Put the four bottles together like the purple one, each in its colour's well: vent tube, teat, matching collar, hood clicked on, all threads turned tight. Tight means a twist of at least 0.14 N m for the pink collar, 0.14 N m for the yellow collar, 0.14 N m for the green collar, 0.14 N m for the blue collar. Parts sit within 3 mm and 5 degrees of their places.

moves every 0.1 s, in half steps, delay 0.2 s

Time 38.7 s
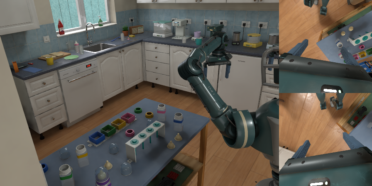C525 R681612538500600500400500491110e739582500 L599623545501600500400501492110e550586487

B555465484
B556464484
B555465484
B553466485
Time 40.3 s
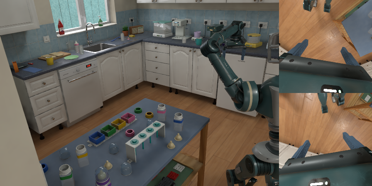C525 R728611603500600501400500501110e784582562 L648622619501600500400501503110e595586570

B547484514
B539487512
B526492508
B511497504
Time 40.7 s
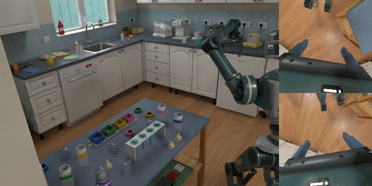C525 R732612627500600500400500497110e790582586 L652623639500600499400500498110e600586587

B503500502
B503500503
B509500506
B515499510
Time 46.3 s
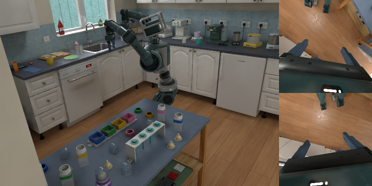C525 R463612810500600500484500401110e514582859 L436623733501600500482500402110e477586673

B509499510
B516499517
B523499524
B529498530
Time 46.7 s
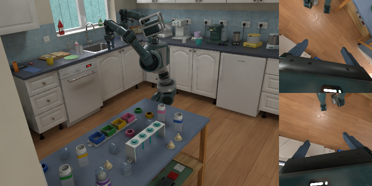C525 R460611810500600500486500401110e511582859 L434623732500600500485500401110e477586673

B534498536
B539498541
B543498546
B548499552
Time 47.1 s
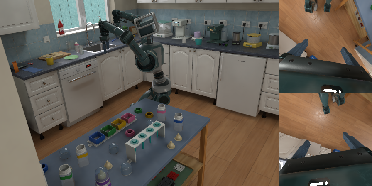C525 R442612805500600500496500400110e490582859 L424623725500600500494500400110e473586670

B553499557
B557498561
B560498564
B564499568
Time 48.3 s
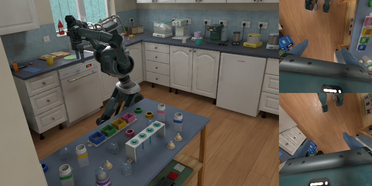C525 R349612733500600500557500418110e352582803 L383623658500600501556500417110e454586643

B569499573
B567499572
B564499568
B562499566
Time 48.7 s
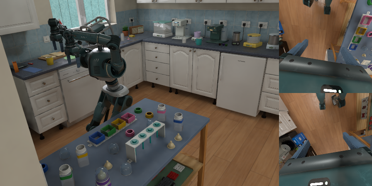C525 R330612695500600500574500433110e317582764 L379623630500600501573500432110e453586632

B558498562
B554498558
B549498553
B545499548
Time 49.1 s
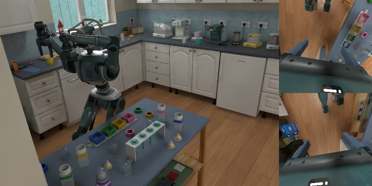C525 R321612664500600500584500446110e298582734 L381623609500600501584500445110e453586624

B540499543
B535498537
B529498531
B524498526
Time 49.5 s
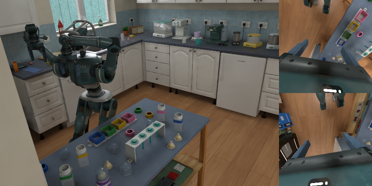C525 R318612635500600500592500460110e283582696 L386623590500600501591501459110e455586615

B518499520
B512499513
B506500506
B502500503
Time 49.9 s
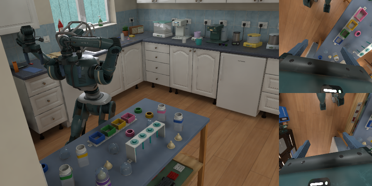C525 R318612623500600500594500466110e279582682 L389623582500600501594501465110e456586612

B502499508
B504497517
B507496525
B510496533
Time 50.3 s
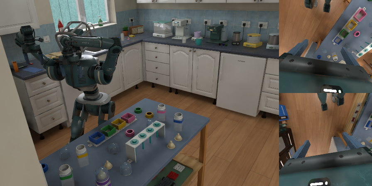C525 R319612621500600500595500469110e279582678 L391623582500600501595500468110e457586613

B512495541
B514494548
B516494555
B517493561
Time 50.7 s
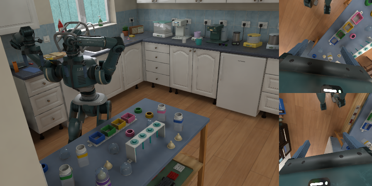C525 R323612612500600500598500479110e277582667 L399623580500600501597500477110e460586617

B518492565
B520492570
B521492574
B522492577
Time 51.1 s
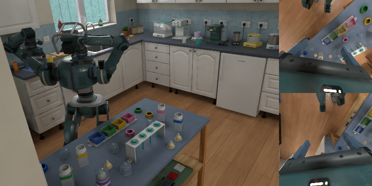C525 R333612596500600500600500498110e277582642 L413623579500600500600500497110e466586627

B522491579
B523491580
B523491581
B523491581
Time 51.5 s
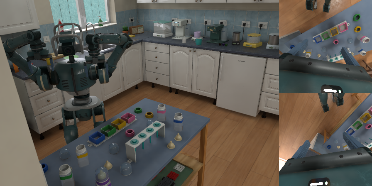C525 R352612577500600500597500525110e287582603 L433623582499600500597500524110e472586644

B522491579
B522492576
B521492572
B519492569
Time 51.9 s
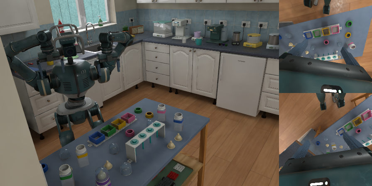C525 R373612564500600500588500548110e304582574 L450623590499600500588500547110e473586659

B518493565
B517493559
B515494553
B513495546
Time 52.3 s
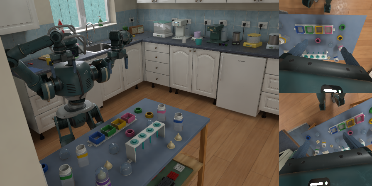C525 R390612559500600500578500563110e318582558 L461623598499600500579501562110e472586669

B511495539
B508496531
B506497524
B504498515
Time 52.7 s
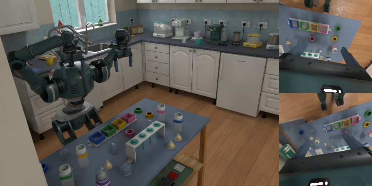C525 R404612557500600500568500573110e335582544 L469623606499600500569501573110e468586679

B502499507
hold
hold
hold
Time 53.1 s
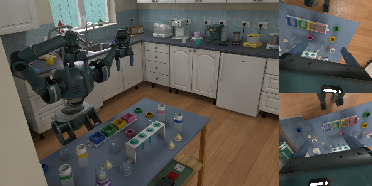C525 R407612557500600500566500575110e338582542 L471623607499600500567500575110e468586681

hold
hold
B507500500
B521499501
B536498503
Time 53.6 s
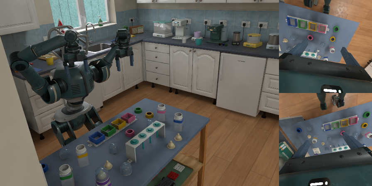C525 R407612557500600500566500575110e338582542 L471623607499600500567500574110e467586681

B546498504
B549498503
B544498502
B533499502
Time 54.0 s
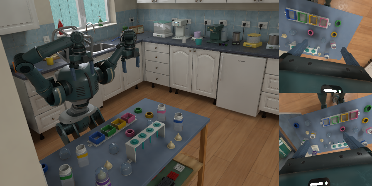C525 R421612543500600500565500576110e353582528 L485623595499600500566500575110e481586668

B516500501
hold
hold
hold
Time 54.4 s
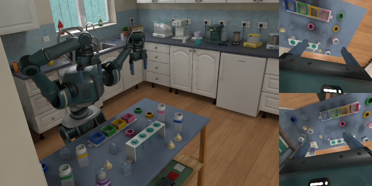C525 R429612537500600500565500576110e360582521 L492623589499600500566500575110e488586662

hold
hold
hold
R495508490500506500500 L508508497500496500500e512510495
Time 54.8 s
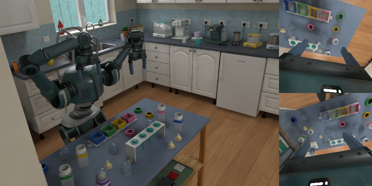C525 R428612538500600500565500576110e360582522 L491623589499600500566500575110e487586662

R492522479500512500468 L525520490500492500468e525520490
R487540461500512500500 L546536482500492500500
R477556445500512500500 L561550474500492500500
R471566433500514500500 L571558470500492500500
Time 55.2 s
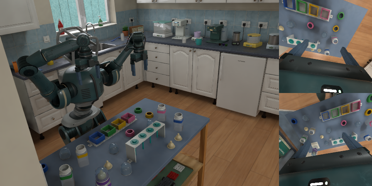C525 R426616533500600500570500572096e357585519 L497627587499600500562500578098e492589660

R471572428500512500500e464556451 L578564468500492500500
R471574428500512500500 L582566469500492500500
R472574429500514500500 L582566469499492499500e524528462
R472578432500514500500 L580564468499492499500e520528456
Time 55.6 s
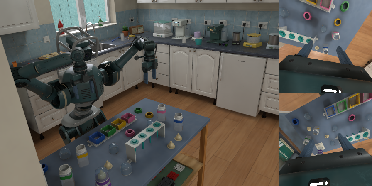C525 R420632518500600500576500564078e348596509 L514641580499600500557501582078e498596653

R473582435500512500500 L580564468500492497500e524538452
R476586440500512500500e470568468 L580566468500492497500e530552452
R480590447499512499500 L580566468499492499500
R482596454497514500500 L576570469500492500500
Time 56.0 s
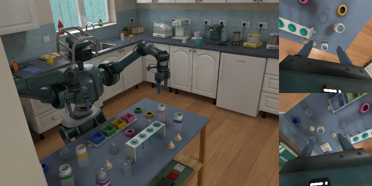C525 R414648505500600500582500558078e342606504 L529654574499600500553500585078e502602646

R485598463499514501500 L569574471500492500500
R489594474500512500500 L560578476499492499500
R492590482500512500500e488548489 L547578481499492499500
R495572490499512499500e492542490 L528566487499492499500
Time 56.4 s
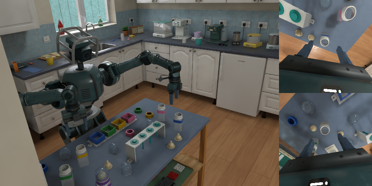C525 R411672496500600500588500548078e336622498 L547673567499600500546500589078e507617631

R498554496500510500500e497534492 L514554491499492499500
R500534500e498516496 L506534497
R500518500e499508499 L501518501
R500506500e499506499 L500506500
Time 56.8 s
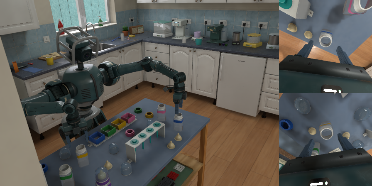C525 R410685494500600500591500542078e335629496 L551685565499600500542501591078e508624627

Re497500500 L500502500
hold
hold
hold
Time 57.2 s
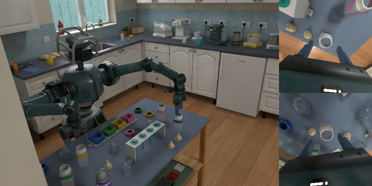C525 R410686494500600500591500542078e335629496 L551686565499600499542501591078e509625627

R504528504 L497528500
R506556508 L497556500
R506568505e507524493 L500568500
R503564503499500499500 L500562500
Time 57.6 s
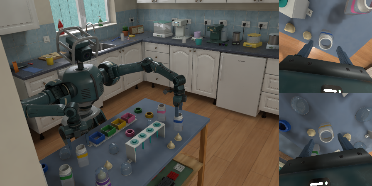C525 R411692495500600500591500542078e336630496 L551692565499600499542501591078e510627628

R500546500 L499544499
R500524500500500500474 L499524499501500499474
R500512500 L500512500
R500508500 L500508500
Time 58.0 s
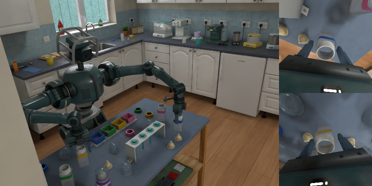C525 R411701495501600499591500542078e337634495 L551701565499600499542501591078e510632627

L500504500
hold
hold
L500500500499500501496
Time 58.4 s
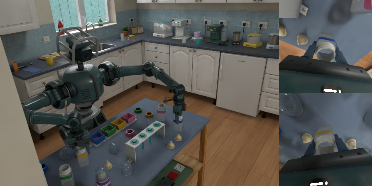C525 R411703495500600500591500542056e337634495 L551703565500600500542500591055e510633627

R500500500500500500496
hold
hold
R500488500
R500474503500498500500
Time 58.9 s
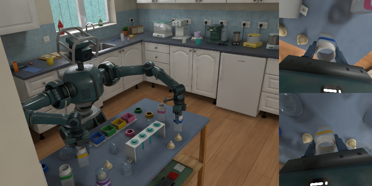C525 R411703495500600500591500542055e337634495 L551703565499600500542501591055e511633627

R509460517500494500500
R517454535500490500500
R528458558500490500500
R538468580500490500500
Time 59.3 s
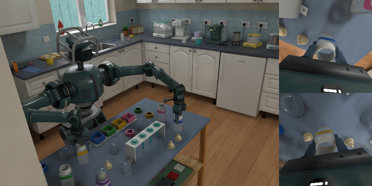C525 R412698497500600500590500544055e338633495 L551703565499600500542501591055e511633627

R543478590500488500500e563460493
R544484594501488499500e573458496
R544486594501490499500e581460500
R544488594500490500500e588462504
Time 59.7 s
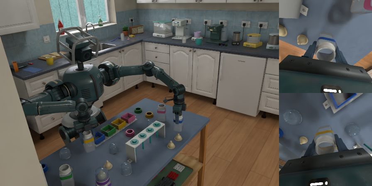C525 R421690515501600499585500552055e352624493 L551703565499600500542501591055e511633627

R544486594500488500500e594462512
R544486594503488500500e595466521
R546486595503488500500e596468528
R544486594500490500500e597470536
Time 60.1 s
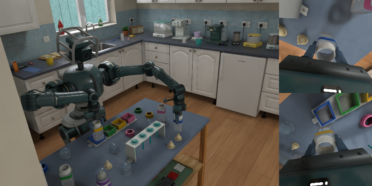C525 R429687534501600498581500558055e368617495 L551703565499600500542501591055e511633627

R544486594500490500500e594474542
R546486593501488499500e590478549
R544488594501488499500e588480555
R543490593501488499500e581486560
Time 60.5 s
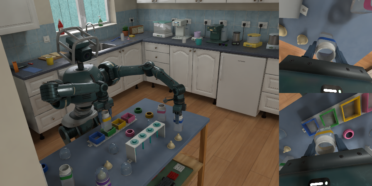C525 R440684557500600499575501566055e394609506 L551703565499600500542501591055e511633627

R538500583500490500500
R533512571500490500500
R524524546501490499500
R513532525501490499500
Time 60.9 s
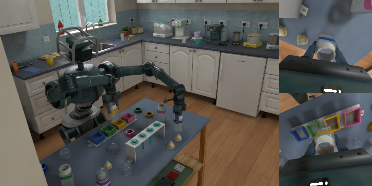C525 R449682574501600499570500571055e408607516 L551703565499600499542501591055e511633627

R505526510
R501516501
hold
R499502499
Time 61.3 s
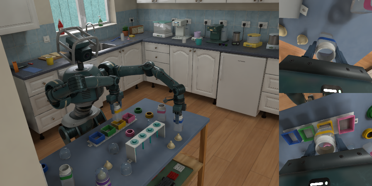C525 R452688581501600499565500576055e416610521 L551703565499600500542501591055e511633627

hold
hold
hold
R503512500500498500500
R504526501
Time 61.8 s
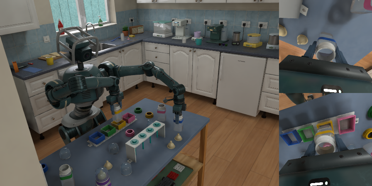C525 R452689581501600499565500576055e416611521 L551703565499600500542501591055e511633627

R503532500
R500532500
R500534500e509508505
R500534500
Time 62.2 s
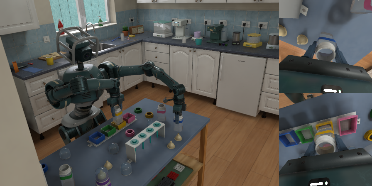C525 R453693581501600499565500576055e417613521 L551703565499600500542501591055e511633627

R500526500
R500518500500500500517
R500510500
hold
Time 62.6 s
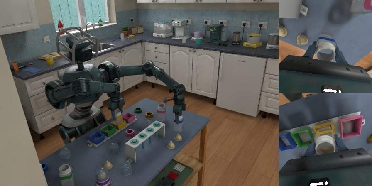C525 R453701581501600499565500576056e420616522 L551703565499600500542501591055e511633627

hold
hold
hold
R500486500 L500488500
R500470500 L499472499
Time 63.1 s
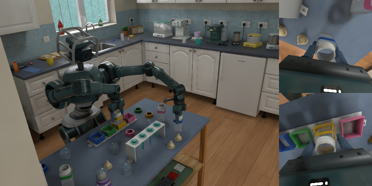C525 R453702581501600499565500576072e420616522 L551703565499600500542501591055e511633627

R500448500 L494448500500502500500
R499434499 L487428499500504500500
R497438494500502500500 L474414496500504500500
R493450483500506500506 L457412494500506500500
